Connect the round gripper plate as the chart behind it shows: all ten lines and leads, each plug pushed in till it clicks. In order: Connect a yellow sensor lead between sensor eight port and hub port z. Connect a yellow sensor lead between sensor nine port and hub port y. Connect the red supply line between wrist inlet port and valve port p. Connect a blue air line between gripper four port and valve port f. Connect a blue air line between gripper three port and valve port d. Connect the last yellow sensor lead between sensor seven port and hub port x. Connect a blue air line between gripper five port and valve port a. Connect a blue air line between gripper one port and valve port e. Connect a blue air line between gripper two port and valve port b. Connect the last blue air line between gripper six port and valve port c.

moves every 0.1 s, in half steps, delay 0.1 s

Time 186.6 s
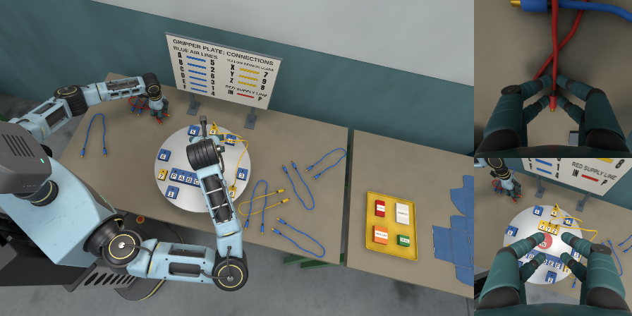C565 R493694348501582557599494508023t519480631i519520631m481520631r481480631e510689253 L427783437500600500525500597003t519511628i519492627m481489628r481512629e361713399

R543504469498510499500 L474418492498500499500r500471483e459468518
R538506473497510501500 L455412491497498498500
R530506481497508501500 L442412489495498497500
R521504487497506501500 L433416488493498496500m500528484
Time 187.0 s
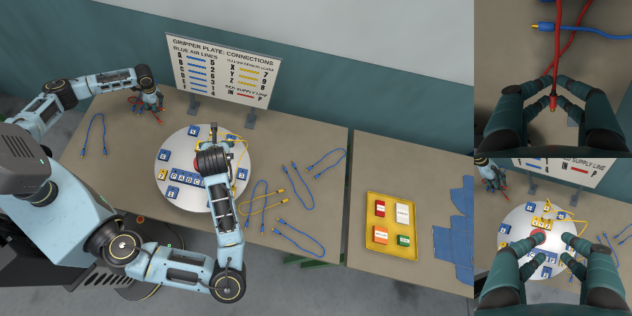C565 R501694343503582556600494503023t519480631i519520631m481520631r481480631e509688248 L421768435502600500524500597003t519512628i519493628m481489629r481512629e351708402

R517502490498506499500 L430416489493498496500i500524485
R514502490498506499500 L427418487493498496500
R514504490 L427416487493498496500
R511504491497504501500 L427418487493498496500
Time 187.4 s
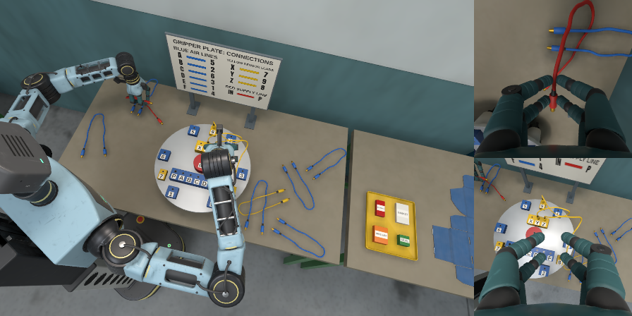C565 R504695342505583556600494500023t519480631i519520631m481520631r481480631e508688246 L409754433505600497523502597003t519512629i519493628m481489629r481512629e336703402

R511502491 L427418487493496496500
R510502492498504499500 L428418485493494496500t500483492
R511502491498504499500 L428416485492490497500
R511504491498504499500 L432414483491480496500
